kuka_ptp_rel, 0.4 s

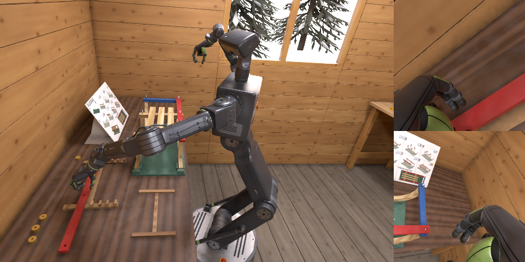R joints 83 77 -27 114 84 -114 38, 360 -402 479, 0 0 -100, 98 -18 0, 34, tips 15 22 125, 24 71 126, 6 72 126, -10 40 66, -22 39 60. L joints 78 56 -110 70 52 -37 71, 580 461 45, 1 0 -100, -89 -46 0, 36, tips 15 -22 125, 23 -73 126, 7 -72 126, -10 -40 66, -21 -39 59. Torso joints 459. Base. Camera -121 1096 831, 26 -84 -48, -94 -33 7

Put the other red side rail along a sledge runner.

R: PTP_REL {A1 0.01, A2 0.04, A3 0.02, A4 0.02, A5 0.05, A6 0.00, A7 0.00}
R: GRIP(34.6)
L: PTP_REL {A1 -2.82, A2 -1.67, A3 0.43, A4 -2.87, A5 -1.24, A6 2.11, A7 1.28}
L: GRIP(35.8)
